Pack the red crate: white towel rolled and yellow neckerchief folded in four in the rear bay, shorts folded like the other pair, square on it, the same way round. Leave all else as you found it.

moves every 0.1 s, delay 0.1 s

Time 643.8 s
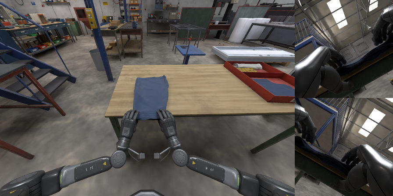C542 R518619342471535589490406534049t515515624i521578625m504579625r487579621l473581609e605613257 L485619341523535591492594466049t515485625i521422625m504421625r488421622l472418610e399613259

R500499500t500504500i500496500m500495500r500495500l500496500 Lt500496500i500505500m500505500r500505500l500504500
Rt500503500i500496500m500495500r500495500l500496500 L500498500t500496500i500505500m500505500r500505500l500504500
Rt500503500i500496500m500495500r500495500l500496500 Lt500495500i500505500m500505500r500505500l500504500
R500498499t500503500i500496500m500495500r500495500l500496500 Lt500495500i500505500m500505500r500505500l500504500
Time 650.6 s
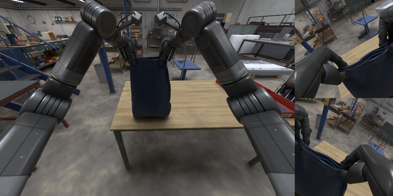C536 R517535377473594523488474596000t516538625i522553626m504553625r489544620l473549610e580550308 L484535376525594524494527404000t515460625i523445627m509444627r487453621l472451609e424551308

R500478500e494480497 L500478499e505480496
R500476500e494478497 L499476500e505478496
R500474499e494476497 L499474499e505477497
R500475499e494477498 L499475499e506477497
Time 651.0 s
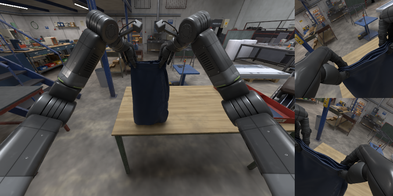C534 R517536381473594523488473596000t516538625i522553626m504553625r489544620l473549610e578552311 L484536380525594524494526404000t515460625i523445627m509444627r487453621l472451609e426553310

R500475499e494478498 L500476499e506478498
R500477499e494479499 L500477499e505479498
R500476499e494479499 L500476499e506478499
R500477499e494479500 L500477500499500500500e506479499
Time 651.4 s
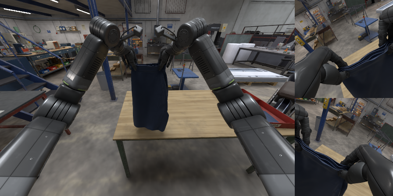C533 R517538384473594523488474596000t516538625i522553626m504553625r489544620l473549610e576555313 L484538383525594524494527404000t515460625i523445627m509444627r487453621l472451609e428556312

R500480499500500500500e494482500 L500480499e506482500
R500486499e495488500 L500485499e505489500
R500491498e494495501 L499492499e506497501
Re496500501
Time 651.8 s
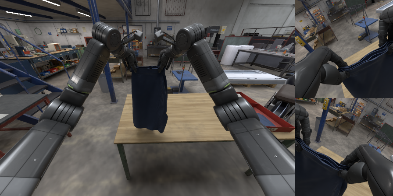C533 R517540385473594522488474596000t516538625i522553626m504553625r489544620l473549610e574557314 L484540384525594523494526404000t515460625i523445627m509444627r487453621l472451609e430558313

R500498498 L500498498
hold
hold
hold
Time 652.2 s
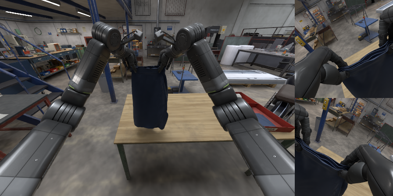C533 R517540385473594523488474596000t516538625i522553626m504553625r489544620l473549610e573557314 L484540384525594523494526404000t515460625i523445627m509444627r487453621l472451609e431558313

hold
hold
hold
hold
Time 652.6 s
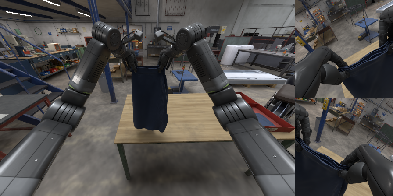C533 R517540385473594522488474596000t516538625i522553626m504553625r489544620l473549610e573557314 L484540384525594523494526404000t515460625i523445627m509444627r487453621l472451609e431558313

hold
hold
hold
hold
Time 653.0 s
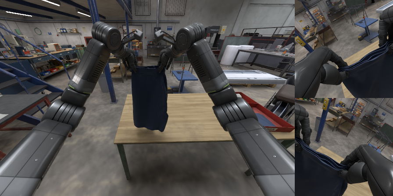C533 R517540385473594523488474596000t516538625i522553626m504553625r489544620l473549610e573557314 L484540384525594523494526404000t515460625i523445627m509444627r487453621l472451609e431558313

hold
hold
hold
hold
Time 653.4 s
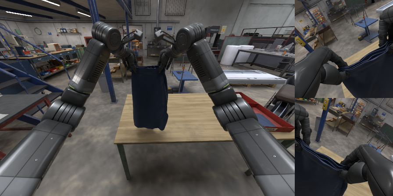C533 R517540385473594523488474596000t516538625i522553626m504553625r489544620l473549610e573557314 L484540384525594523494526404000t515460625i523445627m509444627r487453621l472451609e431558313

hold
hold
hold
hold
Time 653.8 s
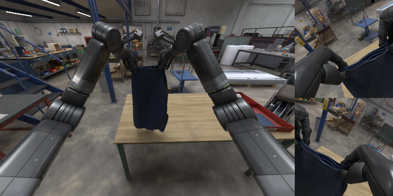C533 R517540385473594523488474596000t516538625i522553626m504553625r489544620l473549610e573557314 L484540384525594523494526404000t515460625i523445627m509444627r487453621l472451609e431558313

hold
hold
hold
hold
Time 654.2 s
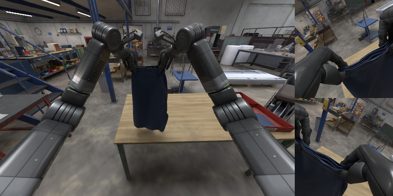C533 R517540385473594523488474596000t516538625i522553626m504553625r489544620l473549610e573557314 L484540384525594523494526404000t515460625i523445627m509444627r487453621l472451609e431558313

hold
hold
hold
hold
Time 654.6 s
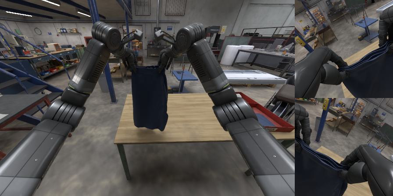C533 R517540385473594523488474596000t516538625i522553626m504553625r489544620l473549610e573557314 L484540384525594523494526404000t515460625i523445627m509444627r487453621l472451609e431558313

hold
hold
hold
hold
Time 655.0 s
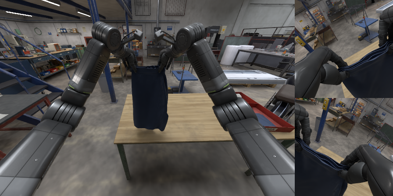C533 R517540385473594523488474596000t516538625i522553626m504553625r489544620l473549610e573557314 L484540384525594523494526404000t515460625i523445627m509444627r487453621l472451609e431558313

hold
hold
hold
hold
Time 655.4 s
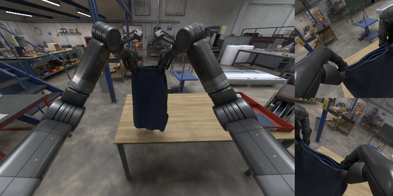C533 R517540385473594523488474596000t516538625i522553626m504553625r489544620l473549610e573557314 L484539384525594523494526404000t515460625i523445627m509444627r487453621l472451609e431558313

hold
hold
hold
hold
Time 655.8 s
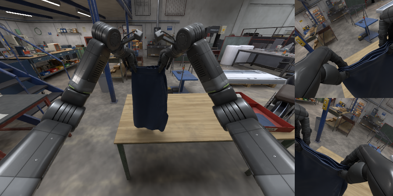C533 R517540385473594523488474596000t516538625i522553626m504553625r489544620l473549610e573557314 L484539384525594523494526404000t515460625i523445627m509444627r487453621l472451609e431558313

hold
hold
hold
hold
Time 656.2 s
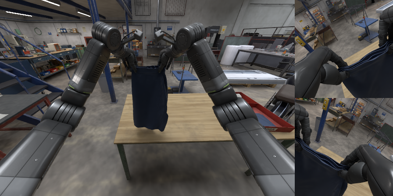C533 R517540385473594523488474596000t516538625i522553626m504553625r489544620l473549610e573557314 L484539384525594523494526404000t515460625i523445627m509444627r487453621l472451609e431558313

hold
hold
hold
hold
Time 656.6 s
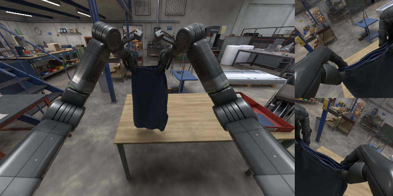C533 R517540385473594523488474596000t516538625i522553626m504553625r489544620l473549610e573557314 L484539384525594523494526404000t515460625i523445627m509444627r487453621l472451609e431558313

hold
hold
hold
hold
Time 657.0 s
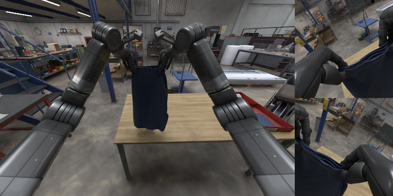C533 R517540385473594523488474596000t516538625i522553626m504553625r489544620l473549610e573557314 L484539384525594523494526404000t515460625i523445627m509444627r487453621l472451609e431558313

hold
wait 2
R494493495 L493492494
R487487491499500500500 L486485491
R482483488 L482481488
